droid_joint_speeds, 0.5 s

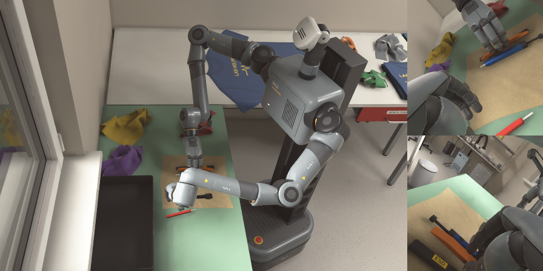R joints 74 74 -109 126 48 -4 21, 459 -72 814, 7 21 -98, 33 92 22, 9, tips 17 34 124, 25 60 125, 6 58 125, -13 54 121. L joints 52 29 -33 72 84 -87 -64, 622 83 856, 1 0 -100, 18 98 0, 32, tips 17 -22 124, 26 -71 124, 6 -71 124, -15 -71 121. Torso joints 609. Base. Camera 1052 847 2133, -39 -58 -72, -87 48 8

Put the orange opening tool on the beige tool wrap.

[-0.05, -0.02, 0.03, -0.02, -0.02, 0.00, 0.00, 1.00, 0.000, 0.000, 0.000, 0.000, 0.000, 0.000, 0.000, 0.000, 0.000, 0.000, 0.000, 0.000, 0.00, 0.00, 0.00, 0.00, 0.00, 0.00, 0.00, 0.67, 0.000, 0.000, 0.000, 0.000, 0.000, 0.000, 0.000, 0.000, 0.000, 0.000, 0.000, 0.000, 0.000, 0.000, 0.000, 0.000]
